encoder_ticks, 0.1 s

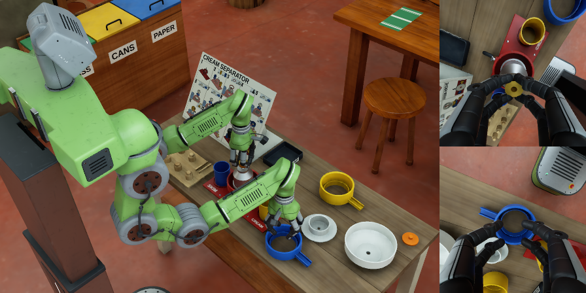R joints 18 -16 56 67 52 -137 -79, 453 -316 860, 0 0 -100, -39 92 0, 30, tips 19 -23 146, 18 23 147, -18 23 147, -18 -23 146. L joints -30 26 22 67 116 152 170, 529 -58 928, 0 0 -100, -92 -40 0, 0, tips 20 9 144, 18 -7 144, -18 -7 144, -18 11 145. Torso joints 737. Base. Camera -311 -1011 2174, 45 58 -68, 74 -66 -7
2249,1863,2687,2814,2635,493,1146,30,19,-23,146,18,23,147,-18,23,147,-18,-23,146,1710,2345,2294,2808,3373,3776,3979,0,20,9,144,18,-7,144,-18,-7,144,-18,11,145,737,0,0,2048

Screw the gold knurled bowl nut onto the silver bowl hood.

2249,1861,2690,2814,2637,491,1148,30,19,-23,147,18,23,147,-18,22,146,-18,-23,146,1711,2339,2303,2805,3364,3789,3965,0,18,-3,138,18,12,134,-18,11,134,-18,-10,135,737,0,0,2048
